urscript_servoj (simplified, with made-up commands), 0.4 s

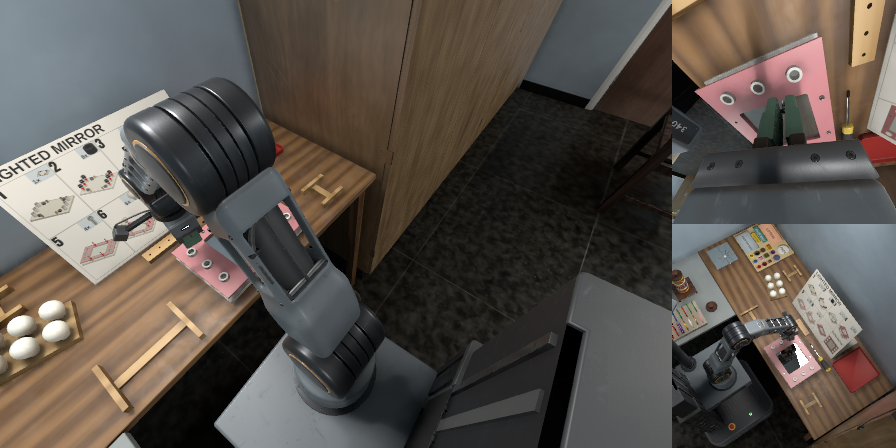R joints 3 22 111 0 48 -82, 479 -23 887, 0 0 -100, 98 -20 0, 8. Torso joints 435. Base. Head -55 53. Camera -17 106 1454, 35 -50 -80, -82 -57 0
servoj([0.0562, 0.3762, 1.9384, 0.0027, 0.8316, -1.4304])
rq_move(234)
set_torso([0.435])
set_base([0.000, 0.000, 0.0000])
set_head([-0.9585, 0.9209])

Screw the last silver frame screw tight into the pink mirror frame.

servoj([0.1209, 0.2420, 2.1493, -0.0052, 0.7590, -2.0906])
rq_move(254)
set_head([-0.9572, 0.9208])
